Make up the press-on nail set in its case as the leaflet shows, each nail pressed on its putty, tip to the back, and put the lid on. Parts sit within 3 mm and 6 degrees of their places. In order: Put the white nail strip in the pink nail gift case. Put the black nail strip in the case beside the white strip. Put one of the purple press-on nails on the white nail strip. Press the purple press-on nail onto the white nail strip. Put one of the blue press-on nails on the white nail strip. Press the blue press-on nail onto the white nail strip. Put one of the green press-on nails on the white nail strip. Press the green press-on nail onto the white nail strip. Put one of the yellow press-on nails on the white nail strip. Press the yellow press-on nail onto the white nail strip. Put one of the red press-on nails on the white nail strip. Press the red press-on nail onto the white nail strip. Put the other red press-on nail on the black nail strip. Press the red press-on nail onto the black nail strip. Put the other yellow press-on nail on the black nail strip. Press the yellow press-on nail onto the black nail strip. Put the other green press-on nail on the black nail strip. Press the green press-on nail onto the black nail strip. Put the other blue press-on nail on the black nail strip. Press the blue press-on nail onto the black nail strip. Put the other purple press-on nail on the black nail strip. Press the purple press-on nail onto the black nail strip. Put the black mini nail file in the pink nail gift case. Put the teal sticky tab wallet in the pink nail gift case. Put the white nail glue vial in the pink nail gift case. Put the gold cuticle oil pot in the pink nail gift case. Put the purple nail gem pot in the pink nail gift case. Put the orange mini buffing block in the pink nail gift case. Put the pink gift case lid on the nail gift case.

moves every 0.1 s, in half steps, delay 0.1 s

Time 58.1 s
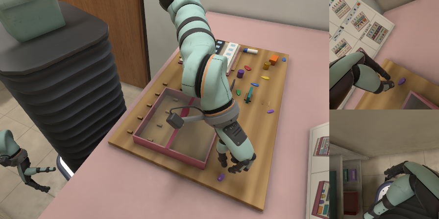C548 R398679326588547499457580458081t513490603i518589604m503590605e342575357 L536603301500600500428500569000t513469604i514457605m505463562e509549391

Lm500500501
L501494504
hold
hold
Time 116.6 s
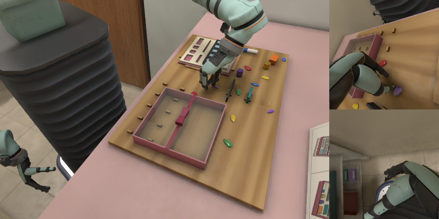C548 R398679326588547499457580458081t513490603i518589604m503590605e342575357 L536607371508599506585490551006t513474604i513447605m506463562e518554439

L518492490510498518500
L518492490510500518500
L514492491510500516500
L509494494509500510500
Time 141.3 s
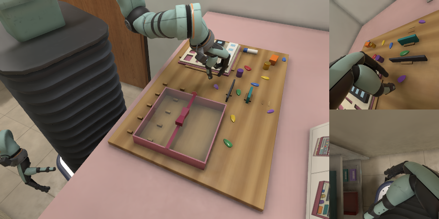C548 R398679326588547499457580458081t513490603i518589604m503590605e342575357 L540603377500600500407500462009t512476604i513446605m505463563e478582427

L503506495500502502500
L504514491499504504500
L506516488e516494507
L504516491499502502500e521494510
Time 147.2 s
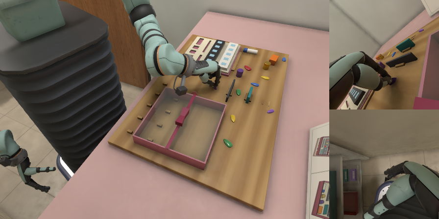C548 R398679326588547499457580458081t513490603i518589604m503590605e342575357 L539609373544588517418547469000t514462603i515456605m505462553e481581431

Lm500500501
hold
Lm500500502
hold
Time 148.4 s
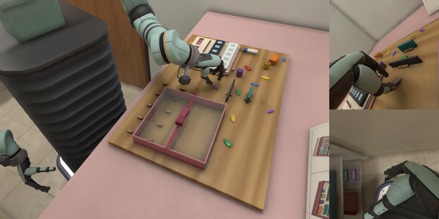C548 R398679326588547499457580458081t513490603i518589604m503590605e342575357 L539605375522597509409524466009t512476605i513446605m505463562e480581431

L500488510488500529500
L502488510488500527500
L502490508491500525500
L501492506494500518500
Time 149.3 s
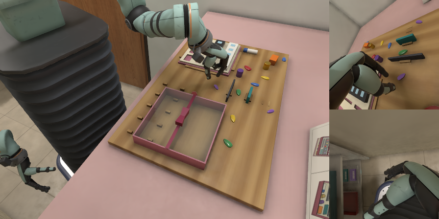C548 R398679326588547499457580458081t513490603i518589604m503590605e342575357 L538603377500600500406500465009t512476605i513446605m505463562e478582429

L512510491504510493500
L512514491504512491500
L511514493502510491500
L509516494501508494500
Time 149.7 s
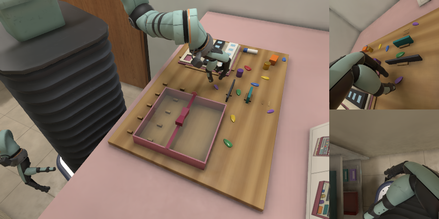C548 R398679326588547499457580458081t513490603i518589604m503590605e342575357 L541606375506600502404506471009t512476605i513446605m505463562e482580432

L507516494501508496500e518494516
L503514497e515496513
L500510500
L498504500
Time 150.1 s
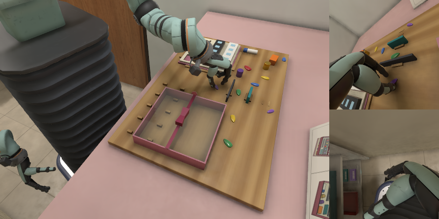C548 R398679326588547499457580458081t513490603i518589604m503590605e342575357 L542609374508600503403509476009t512476605i513446605m505463562e485580434

hold
hold
hold
Lt500495500i500505500
hold
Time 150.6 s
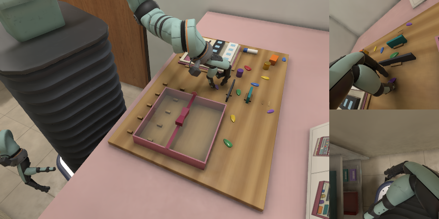C548 R398679326588547499457580458081t513490603i518589604m503590605e342575357 L542609374508600502403508476006t512474605i513448605m505463562e485580434

Lt500494500i500505500
L502502501t501494500i501505500
Lt501494500i501505500
Lt501494500i501505500
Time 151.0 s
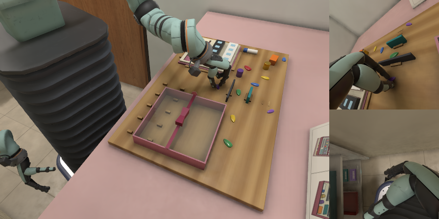C548 R397679326588547499457580458081t513490603i518589604m503590605e342575357 L542609374508600503403508476000t513469605i514454606m505463562e485580434

Lt500493499i500505499
Lt500495498
Lt501492497i501506497m500500498
Lm500500497
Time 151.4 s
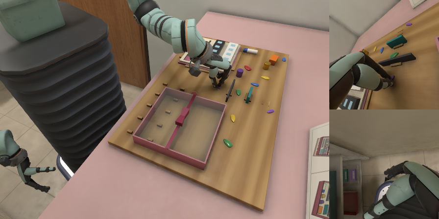C548 R398679326588547499457580458081t513490603i518589604m503590605e342575357 L542609374508600503403509476000t513467605i514455605m505463562e485580434

Lt501493498i501507498
L498502500500500500500i501507498m500500497
hold
hold
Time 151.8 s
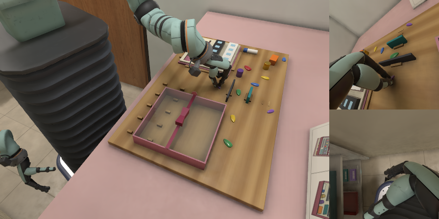C548 R398679326588547499457580458081t513490603i518589604m503590605e342575357 L542609374509600503403509476000t513466604i514455606m505463558e485580434

Lm500500497
hold
hold
hold
hold
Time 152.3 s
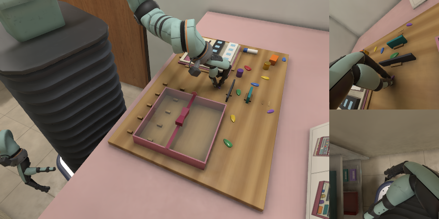C548 R398679326588547499457580458081t513490603i518589604m503590605e342575357 L542609374509600503403509476000t513466604i514456606m505463555e485580434

hold
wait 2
L502500501499500504500t500497499i501504499
L507498503498500509500t500501500i500501500
L511498504496496511500i500499500
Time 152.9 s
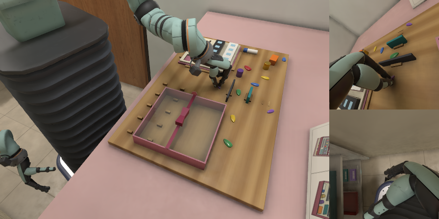C548 R398679326588547499457580458081t513490603i518589604m503590605e342575357 L543609374506600502403506476000t513467605i514456606m505463555e485579434

L513498505497492513500t500501500i499497500
L513498505496486511500t500501500i499496500
L512498507497478507500t500502500i499496500
L508498506499474504500t500507500i499493500m500500502
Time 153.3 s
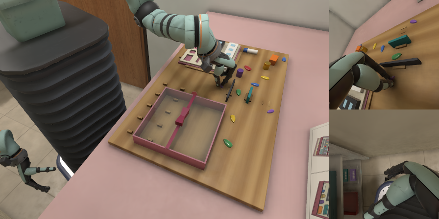C548 R398679326588547499457580458081t513490603i518589604m503590605e342575357 L545609375498600499406498465000t512469605i513453605m505463555e485580429

L505498505500474502500m500500504e500496475
L507496504500476500500t500504500m500500504e510494483
L508496506500478500500m500500504
L505496505499480502500
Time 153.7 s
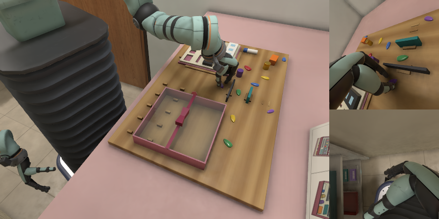C548 R398679326588547499457580458081t513490603i518589604m503590605e342575357 L547609376496600498415496447007t512474605i513447605m506464560e485579424

L505494503499486502500
L502492501m500500502
L500486502501500498500
L500482502501502498500
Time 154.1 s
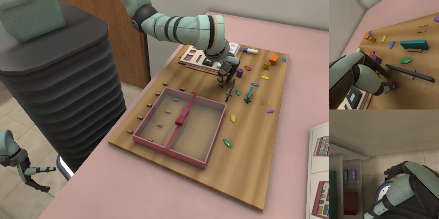C548 R398679326588547499457580458081t513490603i518589604m503590605e342575357 L548608377496600498418496443007t512475605i513447605m506464562e484579422

L498480500500504500500
L496486501501516498500
L497496503501528498500
L496500507501534498500
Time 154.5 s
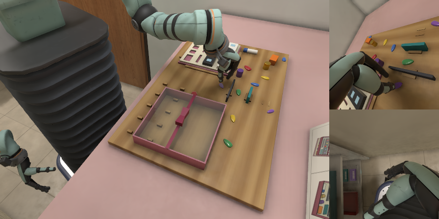C548 R398679326588547499457580458081t513490603i518589604m503590605e342575357 L547606377497600499412497453007t512475605i513447605m506464563e485579425

L495500505501534496500
L495500505501528496500
L495498505501522498500
L497498503500514500500
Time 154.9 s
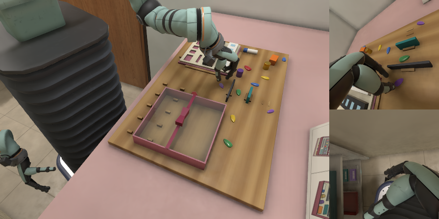C548 R398679326588547499457580458081t513490603i518589604m503590605e342575357 L546606378500600501404501474007t512475605i513447605m506464563e487578435

hold
hold
L499498494500494500500
L497498488498490500500
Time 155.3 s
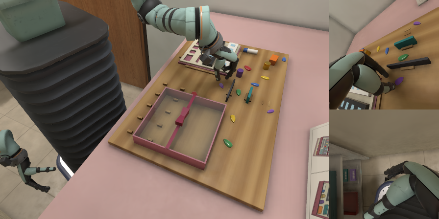C548 R398679326588547499457580458081t513490603i518589604m503590605e342575357 L546606378500600501403500474007t512475605i513447605m506464563e487578435

L497498486498488500500
L495500489500488500500
L496504493
L500510498
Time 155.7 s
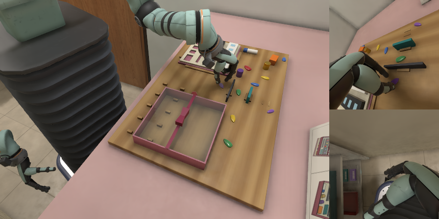C548 R398679326588547499457580458081t513490603i518589604m503590605e342575357 L545607375500600500405500467007t512475605i513447605m506464563e486579430

L500510502e508496508
L500508502
L496504499
L491500498
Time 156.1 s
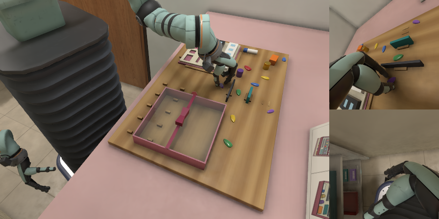C548 R398679326588547499457580458081t513490603i518589604m503590605e342575357 L545609375500600500405500467007t512475605i513447605m506464563e487579431

L487496495
L482496494
L482498494
L483498496
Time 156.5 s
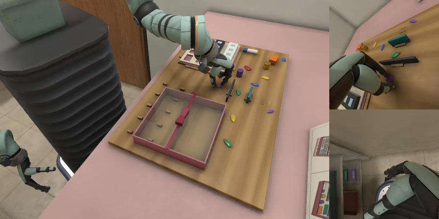C548 R398679326588547499457580458081t513490603i518589604m503590605e342575357 L542609374500600500405500467007t512475605i513447605m506464563e484580431

L483496496
L482496494
L487498495
L491498496
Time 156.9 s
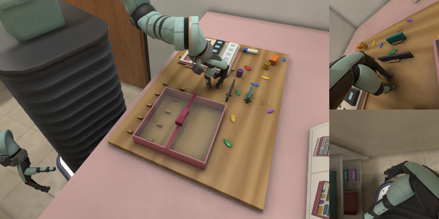C548 R398679326588547499457580458081t513490603i518589604m503590605e342575357 L538609373500600500405500467007t512475605i513447605m506464563e482581430

L496492499
L500486502
L501484506
L498482509
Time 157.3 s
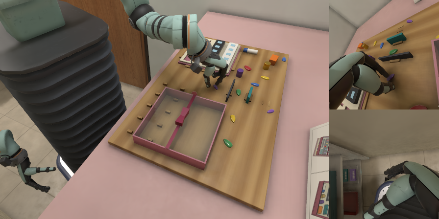C548 R398679326588547499457580458081t513490603i518589604m503590605e342575357 L538607373500600500405500467007t512475605i513447605m506464563e481581429

L496480509
L496480509
L498482509
L499486506
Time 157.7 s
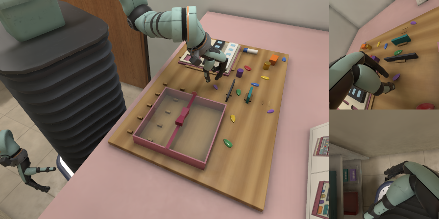C548 R398679326588547499457580458081t513490603i518589604m503590605e342575357 L537603375500600500405500468007t512475605i513447605m506464563e479581429

L499492502e505500503
hold
hold
hold
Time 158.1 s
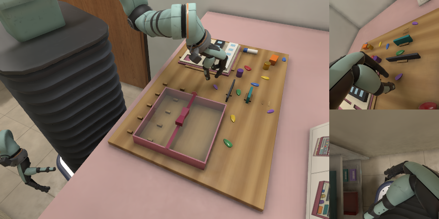C548 R398679326588547499457580458081t513490603i518589604m503590605e342575357 L537602375500600500405500467007t512475605i513447605m506464563e480581429

Lt500501500i500498500
Lt500508501i499490501
Lt500521501i499478501
Lt500528500i499472500
Lt501526498i501475497
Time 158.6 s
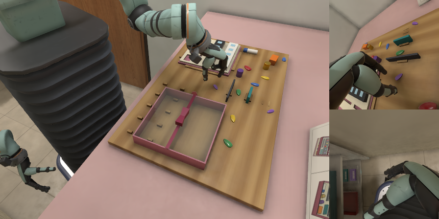C548 R398679326588547499457580458081t513490603i518589604m503590605e342575357 L537602375500600500405500467035t512492606i512426607m506463563e480581429

Lt500518497i501485497
hold
hold
hold
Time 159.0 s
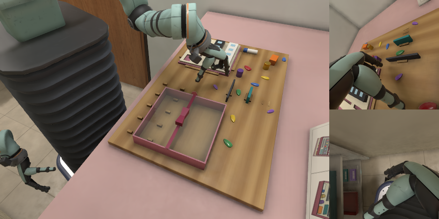C548 R398679326588547499457580458081t513490603i518589604m503590605e342575357 L537602375500600500405500467060t512510603i512411604m506463563e480581429

hold
L500498500498514500500t500495501i500509499
L502496500498530500500t500491500i500516492
L502496500498542499500t500489495i500515488
L504498499496554499500t500487489i500511489
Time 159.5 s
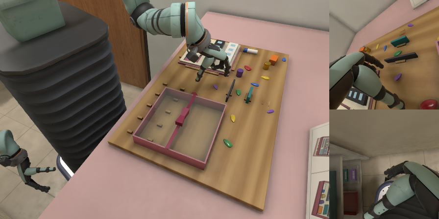C548 R398679326588547499457580458081t513490603i518589604m503590605e342575357 L538602375500600499402500482046t512503604i512425600m506463563e484580437

L504498499496562501500t500489487i501510494e557460587
L504498499494564501500t501490491i502510498
L504498499495566503500t501490495i501510499
L503496497495566503500t501490498i500505500
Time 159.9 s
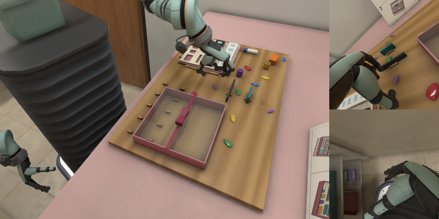C548 R398679326588547499457580458081t513490603i518589604m503590605e342575357 L538603374499600497404500528026t513489591i514438592m506463563e496570454

L503496497495566503500t501489499i500505500
L503496497495564503500t499500500i500501500m500500499
L503496497495562503500t500501500i501503499m500500497
L503496497497558503500t500502500i500502500m499500500
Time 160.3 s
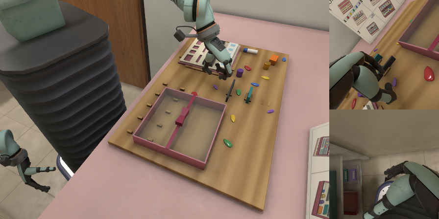C548 R398679326588547499457580458081t513490603i518589604m503590605e342575357 L539603374495600496428500569015t513481590i514443591m506463562e505558464

L503498497497554505500t501497500m500500501
L503498497497550505500t501496500
L505496497497548503500t501496500
L505496497499548502500t500499499i500502499
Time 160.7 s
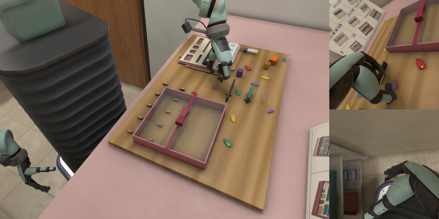C548 R398679326588547499457580458081t513490603i518589604m503590605e342575357 L540603373491600497465500594012t514478591i514445592m506464562e512549465

L503496497499548504500t500499500i500499500
L501496498499550504500i500501500
L503496495501556504500t500497499i500503499m500500498
L503496495501562504500t500499500i500499500m499500500
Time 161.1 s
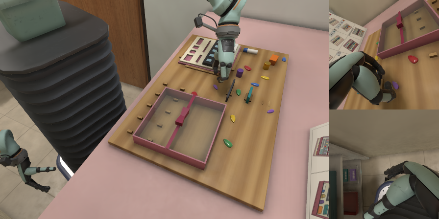C548 R398679326588547499457580458081t513490603i518589604m503590605e342575357 L540603373489599500498500600010t514477590i515445591m506463562e518546459

L501496496501566504500i500499500
L503496493501566504500m500500501
L503496493503564505500
L501496494503564503500
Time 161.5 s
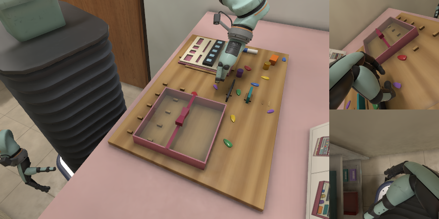C548 R398679326588547499457580458081t513490603i518589604m503590605e342575357 L541603372487599507551500586009t514476590i515445591m505464562e522546446

L501498496503566503500
L501498496505564503500
L501500496504558501500
L499504496504550499500
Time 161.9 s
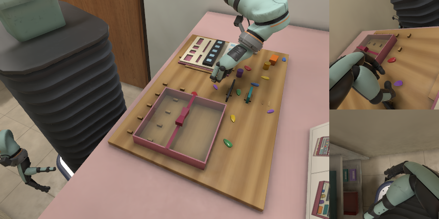C548 R398679326588547499457580458081t513490603i518589604m503590605e342575357 L542603371489598513582501558010t514476590i515445591m505464562e525544430

L500512498504536499500
L500518500504522499500
L498512500
hold
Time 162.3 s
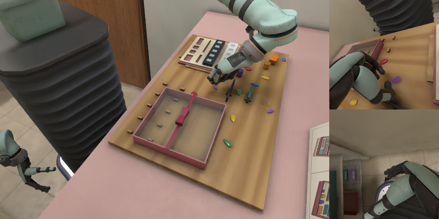C548 R398679326588547499457580458081t513490603i518589604m503590605e342575357 L543607371493598518593501537010t514476590i515445591m505464562e525544422

hold
hold
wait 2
L496496501
hold
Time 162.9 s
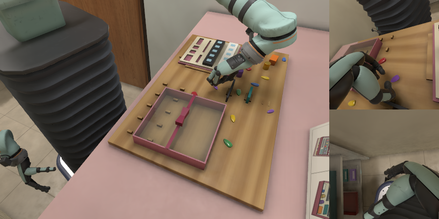C548 R398679326588547499457580458081t513490603i518589604m503590605e342575357 L542607371493598518593500537010t514476590i515445591m505464562e525544422

hold
hold
L493504506500506500500
L490512510500510500500
L491514512500510500500
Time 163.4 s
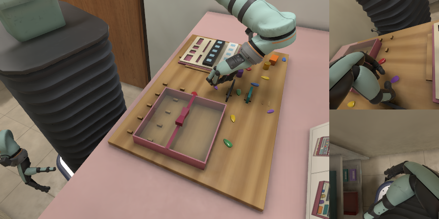C548 R398679326588547499457580458081t513490603i518589604m503590605e342575357 L541608372493598518594500534010t514476590i515445591m505464562e524545423

L492516510500508500500
L494516508
L495514505500502500500
L497510503
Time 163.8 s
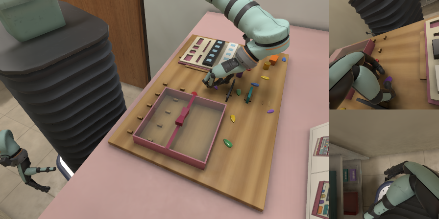C548 R398679326588547499457580458081t513490603i518589604m503590605e342575357 L540612374494598518595500530010t514476590i515445591m505464562e523547422

L498506500
hold
hold
L498498500t500498500i500502500
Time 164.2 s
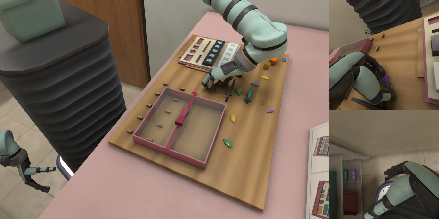C548 R398679326588547499457580458081t513490603i518589604m503590605e342575357 L540614374494598518596500529009t515476590i515445591m505464562e523548422

Lt500495500i500504500
Li500504500
L498498500i501504500
Li501505500
hold
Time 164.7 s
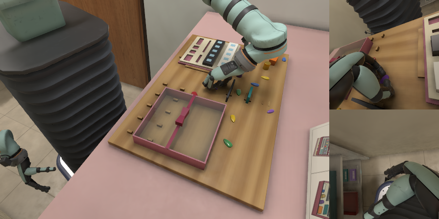C548 R398679326588547499457580458081t513490603i518589604m503590605e342575357 L540614374494598518596500529002t515472590i516451591m505464562e523548422

Lt500499500i500505500
Lt500501500i500501500
Lt500497499i500503499m500500498
Lm500500497
